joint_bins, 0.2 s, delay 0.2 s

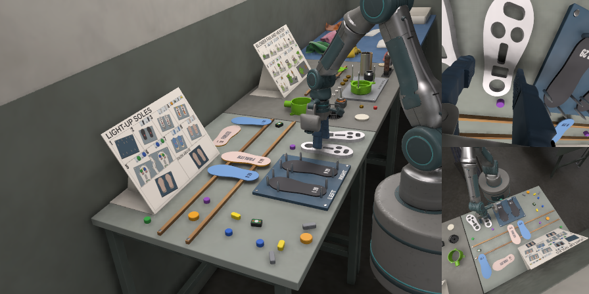R joints 17 23 121 9 40 -37, 456 -106 839, -2 11 -99, -22 97 11, 71. Torso joints 79. Base. Camera -283 1122 1594, 63 -62 -46, -73 -67 -10

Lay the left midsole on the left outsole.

128 128 129 128 127 128 200 128 128 128 128
